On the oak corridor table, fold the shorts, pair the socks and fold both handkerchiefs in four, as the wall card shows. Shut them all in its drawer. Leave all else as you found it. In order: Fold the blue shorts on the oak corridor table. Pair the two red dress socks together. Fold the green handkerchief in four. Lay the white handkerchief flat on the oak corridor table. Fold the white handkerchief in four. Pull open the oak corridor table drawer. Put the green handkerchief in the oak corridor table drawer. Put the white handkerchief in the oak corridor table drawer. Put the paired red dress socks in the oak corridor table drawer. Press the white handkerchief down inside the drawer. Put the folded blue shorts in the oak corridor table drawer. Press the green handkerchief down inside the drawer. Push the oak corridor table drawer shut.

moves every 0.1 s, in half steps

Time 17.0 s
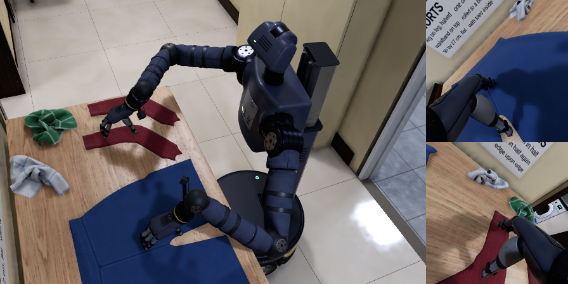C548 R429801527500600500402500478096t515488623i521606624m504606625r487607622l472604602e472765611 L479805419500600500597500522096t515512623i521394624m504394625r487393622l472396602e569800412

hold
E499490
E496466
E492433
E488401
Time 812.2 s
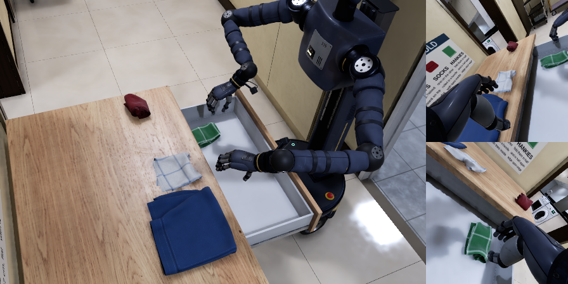C548 R526814580487599496409486461038t515521624i521573625m504573626r488573621l473576609e538757670 L537779469477597512586526456080t515501624i521406625m504406626r488405621l473406607e644749465

R473522469508496497500m500515500r500514500e488498461
R470528465510494498500r500509500e488498456
R470530465512494499500
R475532470512494499500r500502500
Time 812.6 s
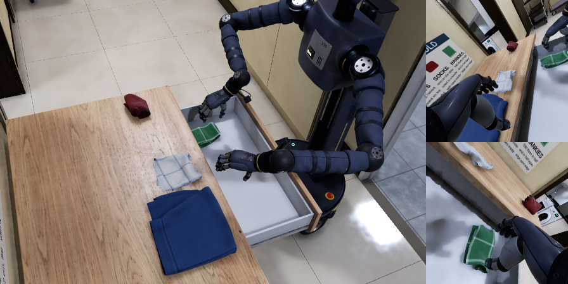C548 R520820573489599502410491457068t515506624i521588625m504588626r488588622l472591609e536758661 L537779469477597512586526456080t515501624i521406625m504406626r488405621l473406607e644749465

R479536474512494499500
R484538479512494499500
R487538485512496499500
R492540489510496498500
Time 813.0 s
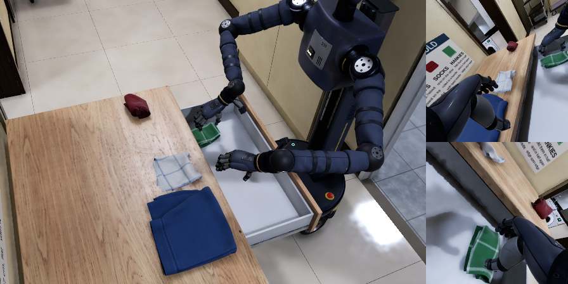C548 R516828568490599511412496453068t515505624i521588625m504588626r487589622l472591609e536760653 L537779469477597512586526456080t515501624i521406625m504406626r488405621l473406607e644749465

R498542495507496499500e503510479
R500544500e506512487
R500546500e509518491
R499548502499500502500
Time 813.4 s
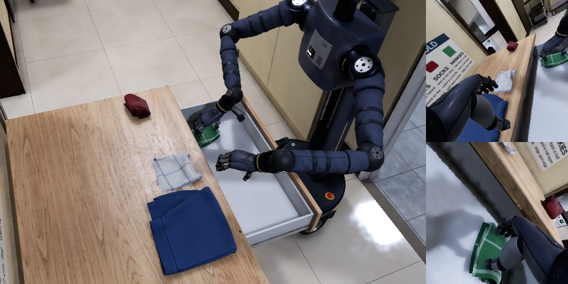C548 R516837568490598514413498452068t515505624i521588625m504588626r487589622l472591609e537763650 L537779469477597512586526456080t515501624i521406625m504406626r488405621l473406607e644749465

R500542500
R500536500
R500528500
R502520501
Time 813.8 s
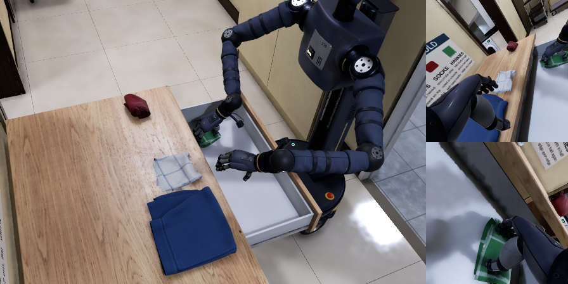C548 R516845568489598514413497451068t515505624i521588625m504588626r487589622l472591609e539767648 L537779469477597512586526456080t515501624i521406625m504406626r488405621l473406607e644750465

R502510501
hold
hold
hold
R515506469500506500500t501500500
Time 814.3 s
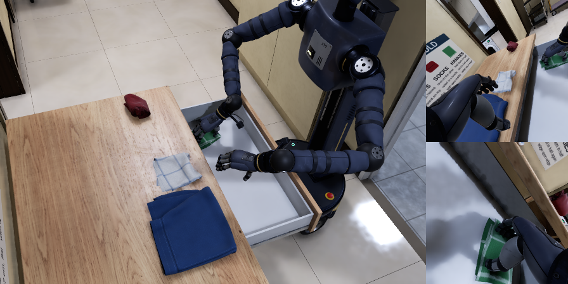C548 R516846568489598514413497451068t514505624i521589625m504588626r488589622l472591609e540767648 L537779469477597512586526456080t515501624i521406625m504406626r488405621l473406607e644750465

R531506437500514500500m500501499e515518429
R540504417501516498500t502501500e522520409
R540504417501516498500t504501500e529518408
R539504424500516500500e533516414
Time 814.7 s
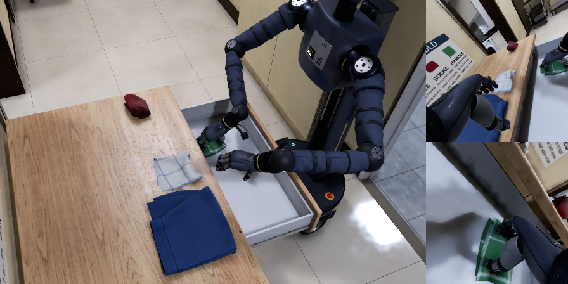C548 R522846553491598515408497461068t513505624i520589625m504589625r488589622l472591609e544771632 L537779469477597512586526456080t515501624i521406625m504406626r488405621l473406607e644749465

R535504433500514500500t504500501m500500501
R525504448500512500500
R518504462500508500500
R511504481500504500500i501499500
